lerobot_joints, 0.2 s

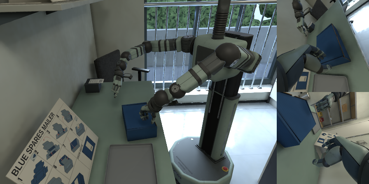R joints 78 51 97 80 33 -13 -134, 631 -204 145, 44 10 -89, 32 91 26, 33, tips 12 10 105, 13 74 105, 5 37 63, -8 34 56. L joints 115 18 24 77 -10 -39 -81, 565 103 134, 0 0 -100, -14 99 0, 30, tips 12 -18 105, 17 -60 105, 3 -61 106, -10 -61 102. Torso joints 732. Base. Camera 937 728 693, -39 -78 -48, -89 46 -2
{"right_j1.pos": 78.2, "right_j2.pos": 51.3, "right_j3.pos": 96.8, "right_j4.pos": 80.3, "right_j5.pos": 33.4, "right_j6.pos": -12.9, "right_j7.pos": -134.2, "right_grip.pos": 41, "right_thumb_x.pos": 12.5, "right_thumb_y.pos": 9.7, "right_thumb_z.pos": 104.7, "right_index_x.pos": 13.0, "right_index_y.pos": 73.6, "right_index_z.pos": 105.3, "right_middle_x.pos": 5.3, "right_middle_y.pos": 36.5, "right_middle_z.pos": 62.5, "right_ring_x.pos": -8.2, "right_ring_y.pos": 33.8, "right_ring_z.pos": 55.8, "left_j1.pos": 115.4, "left_j2.pos": 17.9, "left_j3.pos": 23.8, "left_j4.pos": 77.0, "left_j5.pos": -10.4, "left_j6.pos": -38.7, "left_j7.pos": -81.2, "left_grip.pos": 37, "left_thumb_x.pos": 12.5, "left_thumb_y.pos": -18.2, "left_thumb_z.pos": 104.6, "left_index_x.pos": 17.5, "left_index_y.pos": -60.4, "left_index_z.pos": 105.2, "left_middle_x.pos": 3.3, "left_middle_y.pos": -60.8, "left_middle_z.pos": 105.5, "left_ring_x.pos": -10.4, "left_ring_y.pos": -60.8, "left_ring_z.pos": 101.8, "t1.pos": 731.8, "forward.pos": 0.0, "left.pos": 0.0, "turn_left.pos": 0.0}

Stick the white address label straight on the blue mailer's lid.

{"right_j1.pos": 69.4, "right_j2.pos": 60.6, "right_j3.pos": 102.3, "right_j4.pos": 84.8, "right_j5.pos": 24.3, "right_j6.pos": -11.4, "right_j7.pos": -128.9, "right_grip.pos": 28, "right_thumb_x.pos": 12.5, "right_thumb_y.pos": 13.7, "right_thumb_z.pos": 104.6, "right_index_x.pos": 13.0, "right_index_y.pos": 62.6, "right_index_z.pos": 105.3, "right_middle_x.pos": 5.7, "right_middle_y.pos": 36.2, "right_middle_z.pos": 62.8, "right_ring_x.pos": -8.3, "right_ring_y.pos": 33.0, "right_ring_z.pos": 55.8, "left_j1.pos": 115.2, "left_j2.pos": 17.8, "left_j3.pos": 23.8, "left_j4.pos": 76.8, "left_j5.pos": -10.4, "left_j6.pos": -38.6, "left_j7.pos": -81.3, "left_grip.pos": 37, "left_thumb_x.pos": 12.4, "left_thumb_y.pos": -17.9, "left_thumb_z.pos": 104.7, "left_index_x.pos": 17.4, "left_index_y.pos": -60.6, "left_index_z.pos": 105.3, "left_middle_x.pos": 3.3, "left_middle_y.pos": -60.8, "left_middle_z.pos": 105.5, "left_ring_x.pos": -10.4, "left_ring_y.pos": -60.8, "left_ring_z.pos": 101.9, "t1.pos": 733.1, "forward.pos": 0.0, "left.pos": 0.2, "turn_left.pos": 0.0}
